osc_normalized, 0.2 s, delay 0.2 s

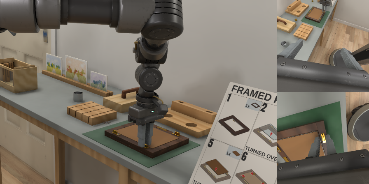R 451 -484 36, 0 0 -100, -93 38 0, 18. L 506 125 303, -7 -81 -58, -98 15 -9, 110. Camera -574 -896 525, 88 38 -29, 41 -91 4

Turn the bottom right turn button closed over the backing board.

[0.001, 0.000, 0.003, 0.000, 0.000, 0.000, 1.00, 0.000, 0.000, 0.000, 0.000, 0.000, 0.000, -1.00]
